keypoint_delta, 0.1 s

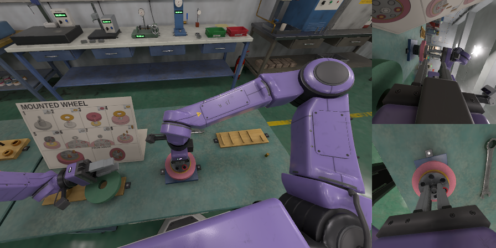R -23 469 213, 0 100 0, -10 0 100, 18. L -268 457 186, 94 0 34, 0 -100 0, 32. Base. Head -14 50. Camera 584, 0 77 64, 100 0 0

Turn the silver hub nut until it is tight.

R501500500481500508519500492 L500500500 B500500500
